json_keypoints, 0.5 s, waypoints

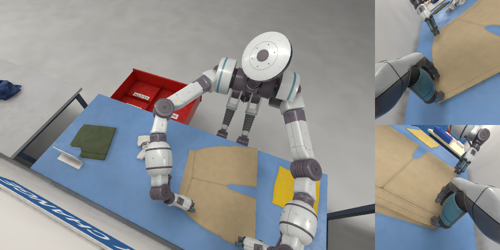R 880 -181 834, 0 0 -100, 1 100 0, 46, tips 22 25 153, 30 91 154, 6 92 154. L 944 212 831, -1 0 -100, -13 99 0, 46, tips 22 -25 153, 30 -91 154, 6 -92 154. Base. Camera 1043 -78 2011, -50 -21 -84, -36 93 -2
{"right": {"points": [879.6, -181.3, 954.0, 879.7, -214.6, 834.0, 880.2, -148.4, 833.9], "thumb": [21.5, 24.7, 153.4], "index": [29.6, 90.9, 154.3], "middle": [6.2, 91.6, 154.2]}, "left": {"points": [944.3, 212.2, 951.2, 939.4, 245.1, 831.3, 947.7, 179.8, 831.1], "thumb": [21.6, -25.1, 153.3], "index": [29.6, -91.0, 154.4], "middle": [6.3, -91.7, 154.0]}, "base": [0.0, 0.0, 0.000]}

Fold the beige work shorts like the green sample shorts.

{"right": {"points": [879.7, -181.5, 944.0, 879.7, -214.9, 824.0, 880.3, -148.5, 824.0], "thumb": [21.6, 24.3, 153.5], "index": [29.6, 90.4, 154.5], "middle": [6.2, 91.4, 153.8]}, "left": {"points": [944.4, 212.5, 941.1, 939.5, 245.6, 821.2, 947.8, 180.0, 821.0], "thumb": [21.8, -24.7, 153.3], "index": [29.5, -90.8, 154.8], "middle": [6.3, -91.6, 154.1]}, "base": [0.1, -0.1, 0.000]}
